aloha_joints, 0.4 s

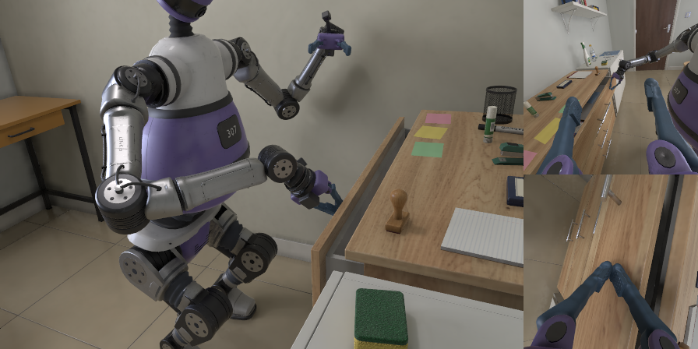R joints 43 48 -55 107 -120 51 -52, 545 -165 89, 48 51 -71, 83 1 56, 0. L joints 14 41 30 121 -57 85 -26, 373 298 385, 28 -95 -9, -95 -29 11, 100. Torso joints 106. Camera 824 -1038 594, -44 80 -41, 89 45 -8
[0.245, 0.719, 0.529, 2.107, -1.000, 1.481, -0.452, 1.00, 0.757, 0.845, -0.953, 1.868, -2.090, 0.894, -0.902, 0.00, 0.106]

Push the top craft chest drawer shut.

[0.246, 0.719, 0.527, 2.104, -1.000, 1.481, -0.454, 1.00, 0.829, 0.733, -0.957, 1.648, -2.071, 0.834, -1.041, 0.00, 0.106]
